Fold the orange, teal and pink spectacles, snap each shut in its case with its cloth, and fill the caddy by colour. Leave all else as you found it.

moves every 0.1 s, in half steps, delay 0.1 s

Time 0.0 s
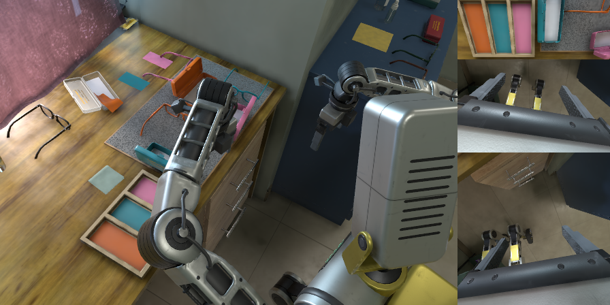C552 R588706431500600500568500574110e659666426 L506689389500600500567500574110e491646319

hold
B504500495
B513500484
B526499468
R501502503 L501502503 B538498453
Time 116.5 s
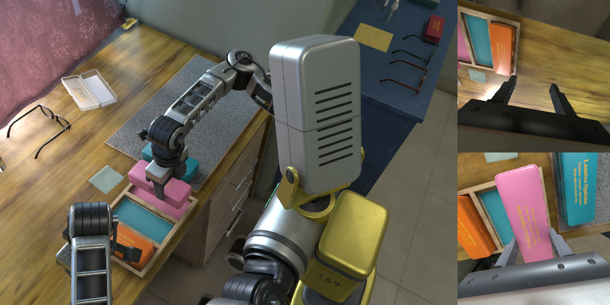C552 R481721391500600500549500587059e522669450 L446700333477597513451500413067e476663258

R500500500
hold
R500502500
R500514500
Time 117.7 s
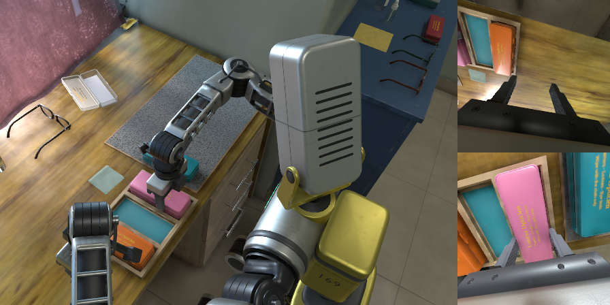C552 R481733391500600500549500587059e522675450 L446700333477596513451500413067e476663258

hold
hold
hold
hold
R500484500
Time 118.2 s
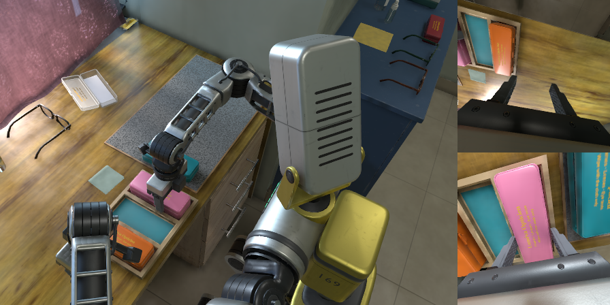C552 R481734391500600500549500587067e522675450 L446700333477597513451500413067e476663258

R501468503
R502450516
R506444535500500500509
R509456563
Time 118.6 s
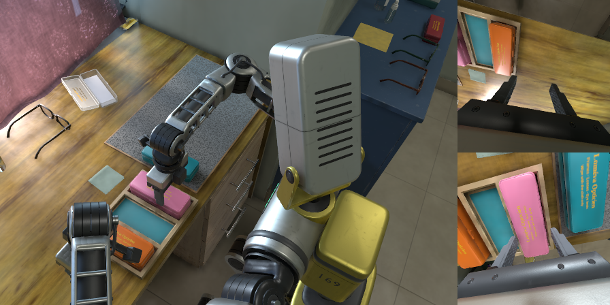C552 R482726393500600500549500587067e523672451 L446700333477597513451500413067e476663258

R515476588500498500500e555488555
R515488598e563494557
R516496594499498497500
R513500572501498498500
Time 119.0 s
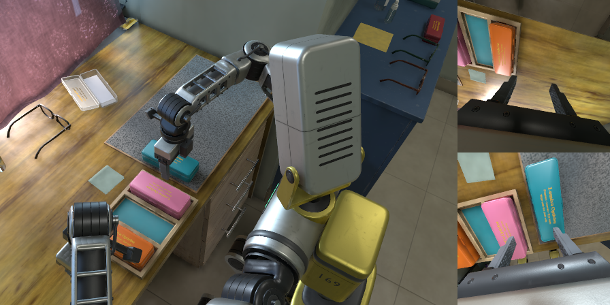C552 R485721411499600500548500588076e533669462 L446700333477597513451500413067e476663258

R507500548
R503500521
hold
hold
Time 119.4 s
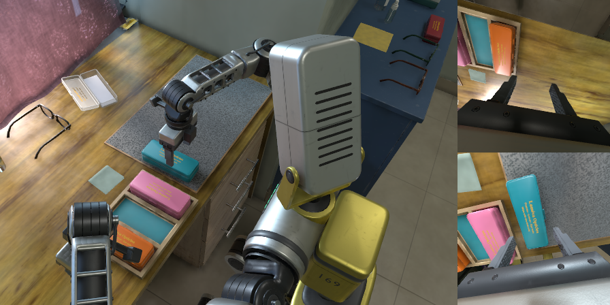C552 R486721420500600500547500588076e540670467 L446700333477596513451500413067e476663258

R498512499
R498524499
R498542499
R498552499500498500500
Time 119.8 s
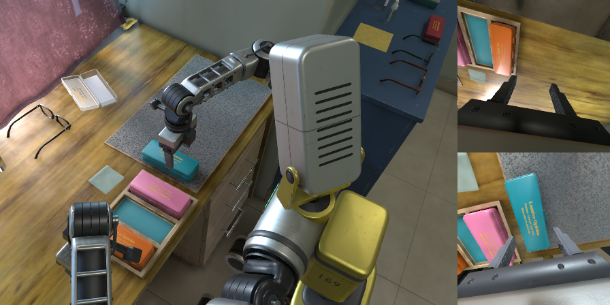C552 R486726420500600500547500588076e540673467 L446700333477596513451500413067e476663258

R500546500
R500532500500500500460
R499516502500500500460
R500506500500500500460
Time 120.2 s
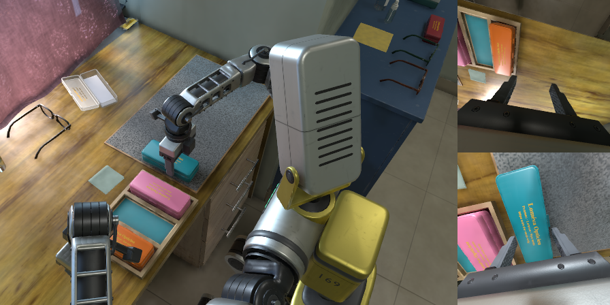C552 R486733420500600500546500589059e539676467 L446700333477596513451500413067e476663258

R500502500500500500490
R500502500500500500490
R500502500500500500490
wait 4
R500486500
R500466500
R498438496
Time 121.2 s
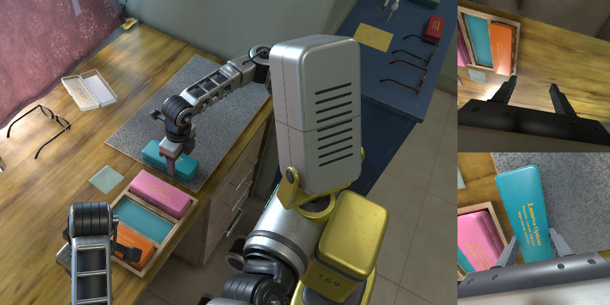C552 R486732420500600500546499589059e540676467 L446700333477597513451500413067e476663258

R496424488
R486434455e469458470
R476456423500502500500
R470478402
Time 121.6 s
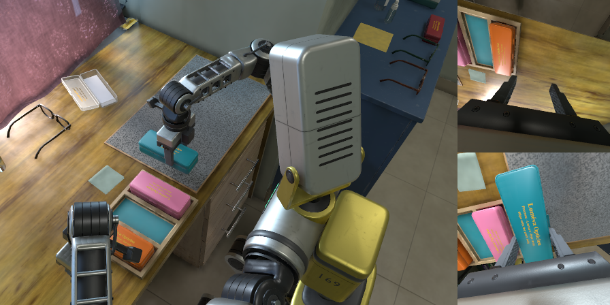C552 R484719416500600500547500589059e537669464 L446700333477596513451500413067e476663258

R467492396
R467500393499502502500
R467502393
R467508396499502502500
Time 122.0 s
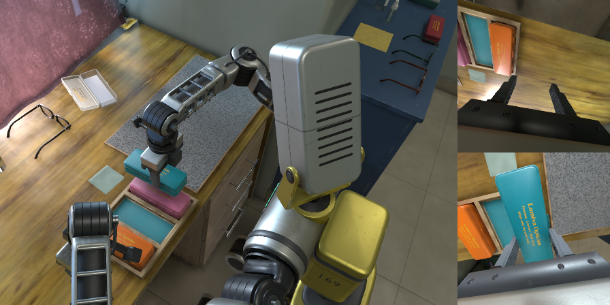C552 R478716394500600500548499588059e523666450 L446700333477597513451500413067e476663258

R471516405
R480526435
R488528466
R496518488
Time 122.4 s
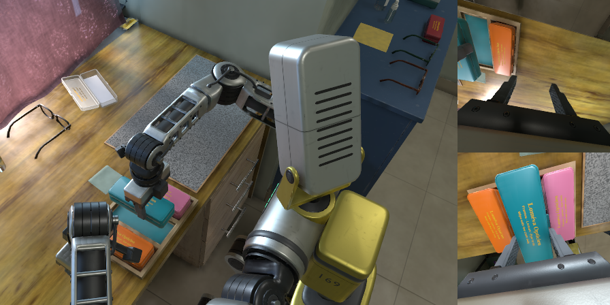C552 R472719374500600500549500587059e513667433 L446700333477597513451500413067e476663258

hold
R500500500500500500500
hold
R500502500
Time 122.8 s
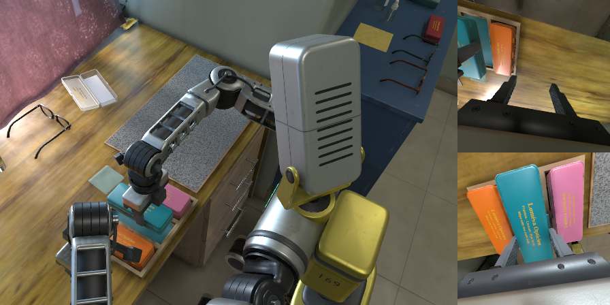C552 R471722373500600500549500587059e512668432 L446700333477596513451500413067e476663258

R500514500
R500530500
R500544500
R502548501
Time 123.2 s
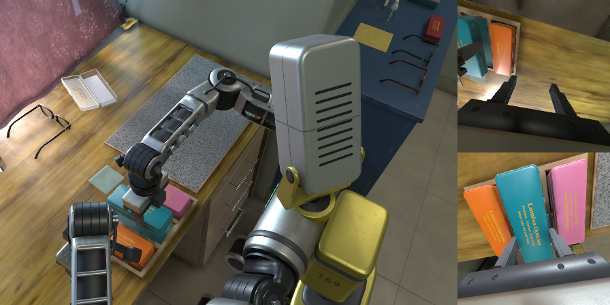C552 R471725373500600500549500587059e512670432 L446700333477596513451500413067e476663258

R500540500
R500528500
R500514500
R500506500500500500510
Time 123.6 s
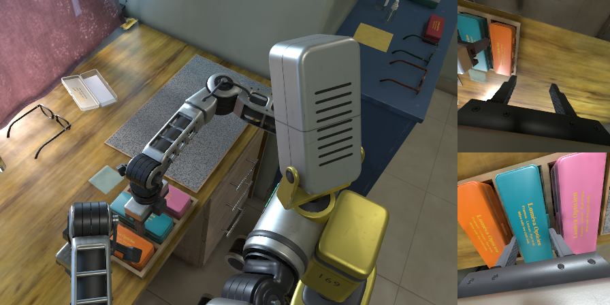C552 R471733373500600500549500587059e512674432 L446700333477596513451500413067e476663258

R500504500500500500508
hold
hold
hold
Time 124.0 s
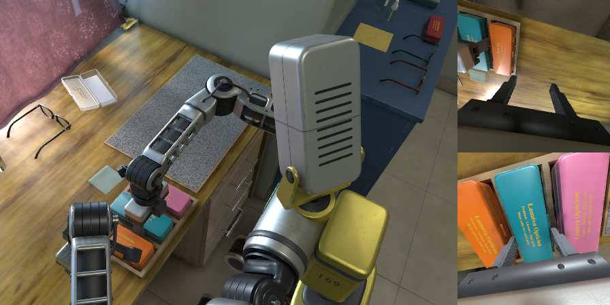C552 R471734373500600500549500587067e512675432 L446700333477597513451500413067e476663258

hold
R499486502
R499468502
R500442500
R500420500
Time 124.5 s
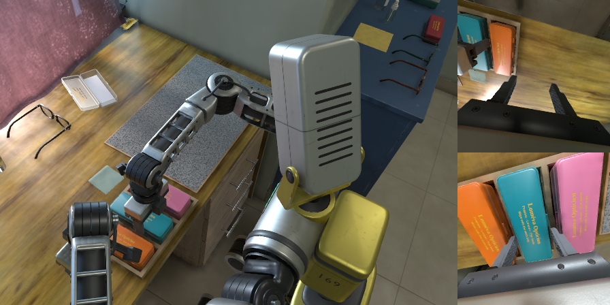C552 R471731373500600500549500587067e512673432 L446700333477597513451500413067e476663258

R500408500
R500412500
R501432498
R500458500
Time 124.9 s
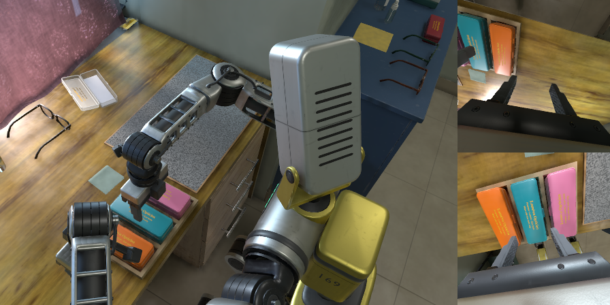C552 R471713373500600500549500587067e513664431 L446700333477596513451500413067e476663258

R500480500
hold
hold
hold
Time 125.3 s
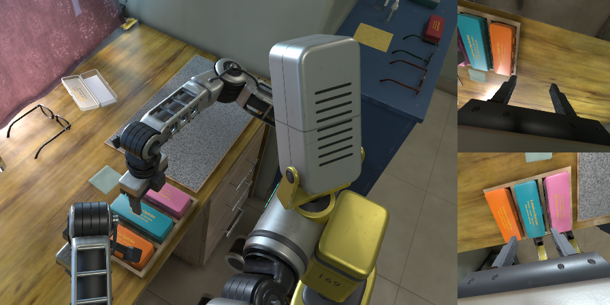C552 R471707373500600500549500587067e514661431 L446700333477597513451500413067e476663258

hold
hold
hold
hold
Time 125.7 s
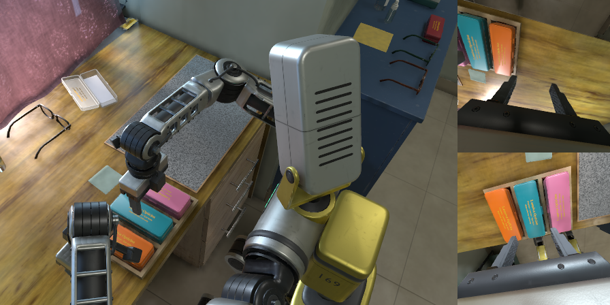C552 R471707373500600500549500587067e514661431 L446700333477596513451500413067e476663258

hold
hold
hold
hold
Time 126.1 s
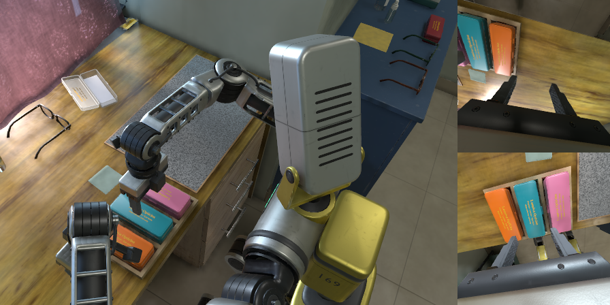C552 R471707373500600500549500587067e514661431 L446700333477596513451500413067e476663258

done
